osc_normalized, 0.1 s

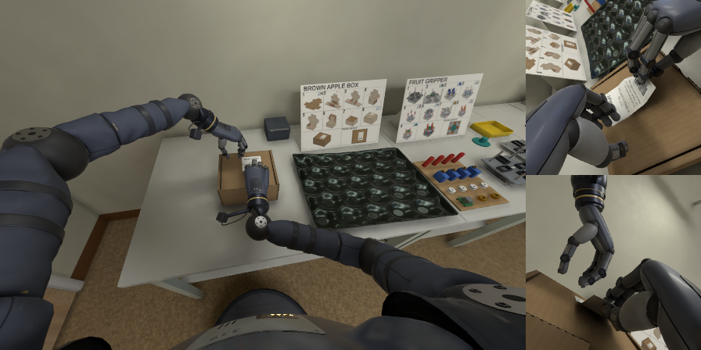R 544 -16 138, 84 -4 -53, 53 -2 85, 0, tips 15 41 124, 22 51 125, 4 52 125, -12 47 120, -28 49 110. L 621 45 144, 0 0 -100, -4 100 0, 29, tips 15 -25 125, 21 -69 125, 4 -68 125, -13 -69 121, -27 -72 109. Camera 127 -9 605, 64 -7 -77, -12 -99 0

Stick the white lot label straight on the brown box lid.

[0.000, 0.000, 0.000, 0.000, 0.000, 0.000, 1.00, 0.000, 0.000, 0.000, 0.000, 0.000, 0.000, 0.000, 0.000, 0.000, 0.000, 0.000, 0.000, 0.000, 0.000, 0.000, -0.001, -0.113, -0.017, -0.001, -0.006, 0.000, 0.39, 0.000, 0.000, 0.000, 0.000, 0.000, 0.000, 0.000, 0.000, 0.000, 0.000, 0.000, 0.000, 0.000, 0.000, 0.000]
